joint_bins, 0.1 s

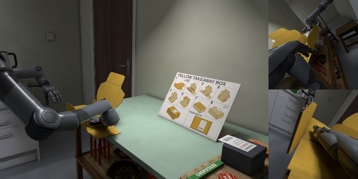R joints 23 41 -31 87 102 -65 -65, 512 -119 756, -10 37 -92, 18 92 35, 29, tips 58 103 74, 33 143 96, 6 154 98, -22 147 93. L joints -14 57 8 110 112 -73 -73, 417 315 838, 10 -34 -94, -25 90 -35, 96, tips 18 13 122, 29 -106 123, 6 -107 124, -18 -107 121. Torso joints 632. Base. Camera 55 -1101 1261, 58 78 -23, 80 -60 2

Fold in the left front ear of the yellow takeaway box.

128 128 128 129 128 128 128 72 128 128 128 128 128 128 128 127 129 129 127 128 130 133 126 128 129 136 159 213 128 125 128 128 131 128 128 132 128 128 132 128 127 128 128 128
